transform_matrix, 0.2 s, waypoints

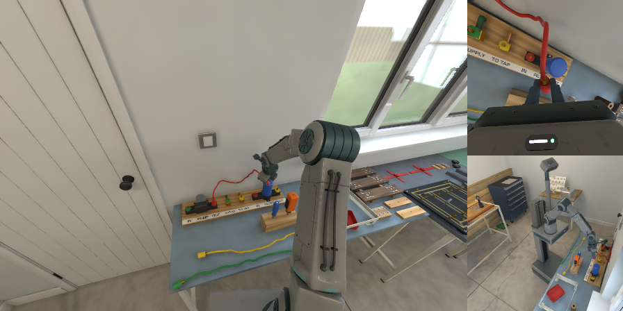R 634 -64 209, 30 -10 -95, 63 -73 27, 20. Base. Camera 11 146 844, 81 -4 -59, -5 -100 0
matrix: 0.718 0.626 0.304 0.634 0.677 -0.730 -0.095 -0.064 0.162 0.274 -0.948 0.209; gripper: 0.020
base: 0.000 0.000 0.000

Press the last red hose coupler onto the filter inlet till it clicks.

matrix: 0.763 0.505 0.404 0.635 0.576 -0.815 -0.067 -0.046 0.295 0.284 -0.912 0.206; gripper: 0.000
